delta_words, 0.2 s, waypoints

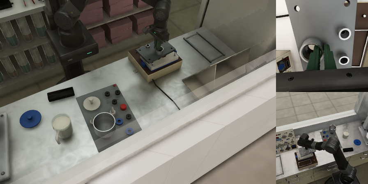R 134 907 999, -1 100 0, -58 0 81, 7. Base. Camera 1099, 3 80 60, 100 -3 0

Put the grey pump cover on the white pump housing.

R right 23 down 15 away 21 cw 3 close 7 B500500500
